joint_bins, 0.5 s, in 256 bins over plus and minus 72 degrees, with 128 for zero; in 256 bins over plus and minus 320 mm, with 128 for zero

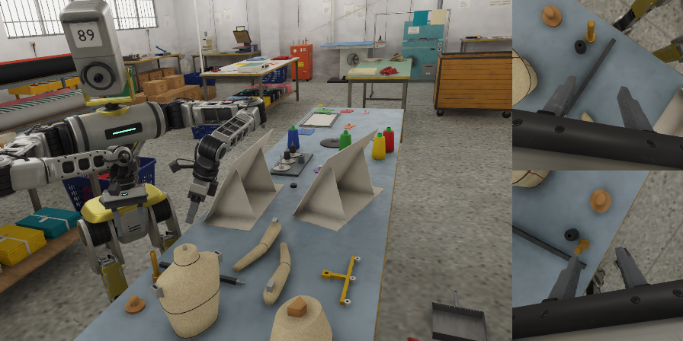R joints 93 34 -98 133 76 -91 120, 325 -104 183, 21 -9 -97, -35 -94 1, 51. L joints 94 32 -98 97 -66 76 111, 402 51 204, -24 -29 -93, -76 65 0, 60. Torso joints 455. Base. Camera 1298 -393 712, -74 56 -37, 63 78 -6

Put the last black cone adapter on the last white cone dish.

122 130 134 108 168 127 53 117 109 104 120 109 114 111 130 139 128 128 128 128
